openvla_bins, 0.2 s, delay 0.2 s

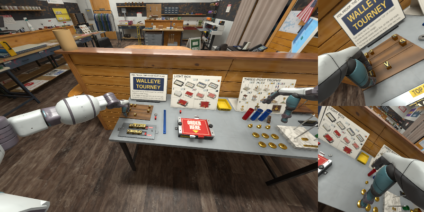R 625 19 571, 0 74 67, 12 -66 74, 119, tips 21 -14 152, 30 130 154, 6 130 155. L -275 58 909, 0 75 67, -12 66 -74, 15, tips 21 -33 153, 23 -83 155, 8 -54 93. Base. Head 7 42. Camera 688, 0 -74 -67

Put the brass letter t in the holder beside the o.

128 128 128 128 128 128 255 128 128 128 128 128 128 128 128 128 128 128 128 128 128 128 14 128 126 128 129 130 128 128 128 128 128 128 128 128 128
